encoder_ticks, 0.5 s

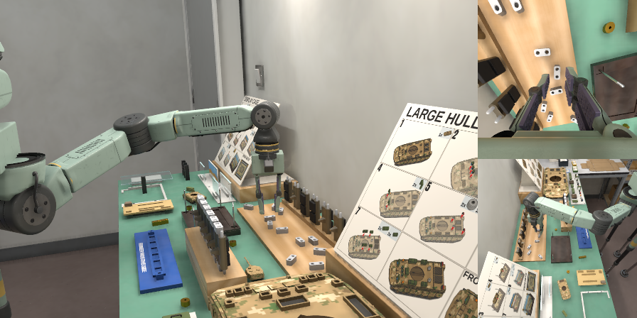R joints -47 106 90 74 74 95 78, 819 88 877, -1 -1 -100, -96 27 1, 28. Torso joints 567. Base. Camera 459 -1035 1275, 24 95 -22, 96 -26 -6
1516,3256,3072,2892,2889,3125,2933,28,567,0,0,2048

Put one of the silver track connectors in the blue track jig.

1511,3247,3077,2903,2898,3111,2930,28,567,0,0,2048
